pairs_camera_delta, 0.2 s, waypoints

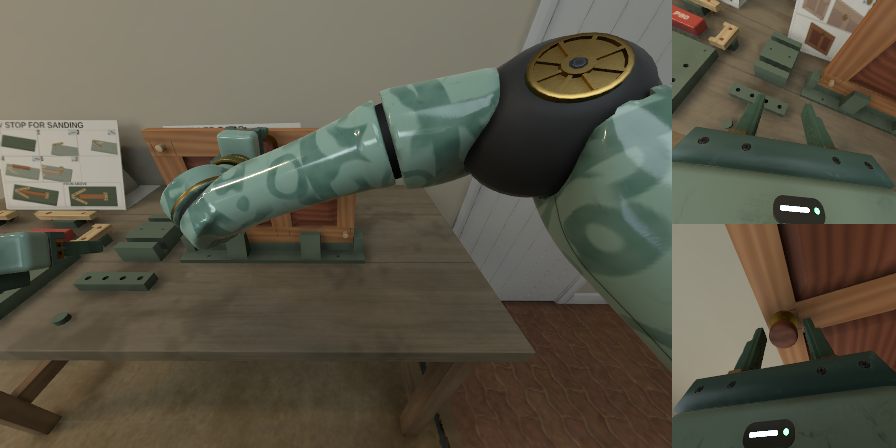R -134 -138 417, 0 -58 81, -6 81 58, 52. L -442 43 375, -17 3 99, 98 -12 17, 52. Base. Head 0 36. Camera 428, 0 -81 -59

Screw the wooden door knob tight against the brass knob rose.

R: position x=+0 y=+0 z=+0 rotation rx=+0.5 ry=+13.8 rz=-19.0 | L: position x=+0 y=+0 z=+0 | base forward=+0 left=+0 turn_left=+0.0
